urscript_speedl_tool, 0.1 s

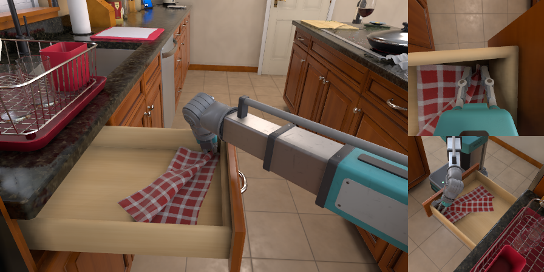R 34 456 711, 18 88 45, 98 -17 -7, 16. Camera 1244, 2 50 87, 100 -3 0

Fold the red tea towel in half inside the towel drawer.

speedl(in_tool([0.006, 0.000, -0.031, -0.42, 0.12, -0.05]), a=5)
rq_move(196)
